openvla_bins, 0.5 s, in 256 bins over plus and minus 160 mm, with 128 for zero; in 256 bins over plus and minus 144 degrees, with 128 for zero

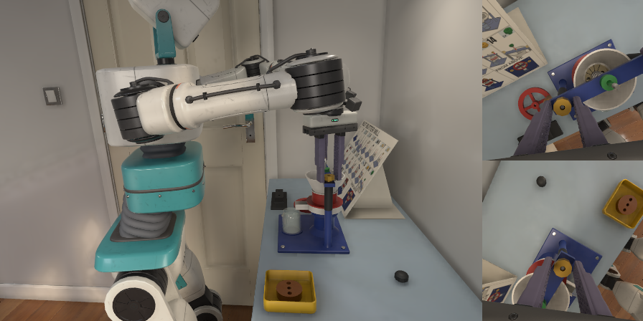R 232 41 837, 6 96 27, -97 12 -22, 38. L 253 -7 999, 6 96 27, -44 27 -86, 37. Base. Camera 495, -6 -96 -27

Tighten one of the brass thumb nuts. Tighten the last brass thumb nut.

128 128 128 125 77 114 75 129 128 128 125 77 114 73 128 128 128
